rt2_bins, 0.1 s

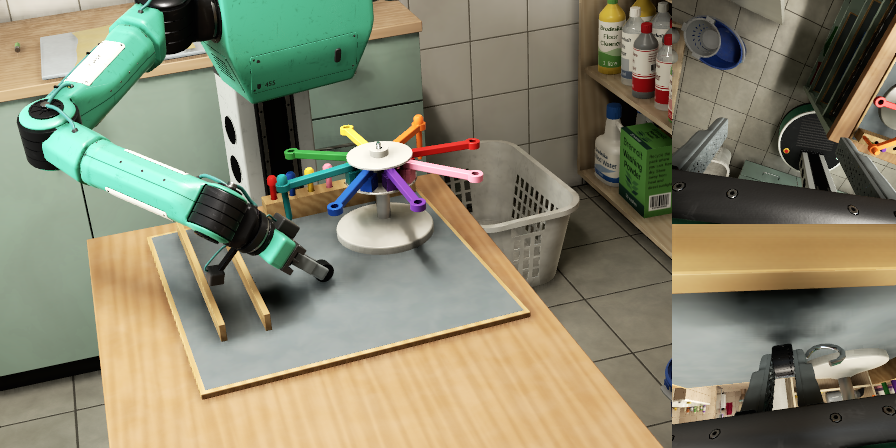R 657 -237 906, -3 71 -70, -100 -5 -1, 19. L 568 346 1239, 0 0 -100, 0 -100 0, 110. Base. Camera 2109 -820 1794, -81 35 -46, 44 89 -9

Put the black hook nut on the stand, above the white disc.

0 136 120 128 129 127 150 255 128 128 128 128 128 128 0 128 128 128
